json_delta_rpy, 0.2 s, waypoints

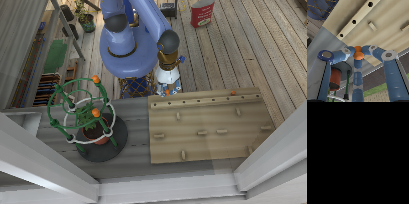R 416 210 178, 6 -4 -100, 96 28 5, 15, tips 0 -14 146, 14 8 146, -13 8 146. Base. Camera 918 180 887, -54 -3 -84, 5 100 -7

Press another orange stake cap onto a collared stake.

{"arm": {"position": {"x": 38.1, "y": -70.5, "z": 59.9}, "rotation": {"roll": -0.4, "pitch": 0.1, "yaw": 0.1}, "grip": 0.00, "thumb": {"thumb_x": 0.0, "thumb_y": 13.6, "thumb_z": -6.6}, "index": {"index_x": -16.5, "index_y": -9.5, "index_z": -9.8}, "middle": {"middle_x": 16.5, "middle_y": -9.7, "middle_z": -10.4}}, "base": {"forward": 0.1, "left": -0.2, "turn_left": 0.0}}
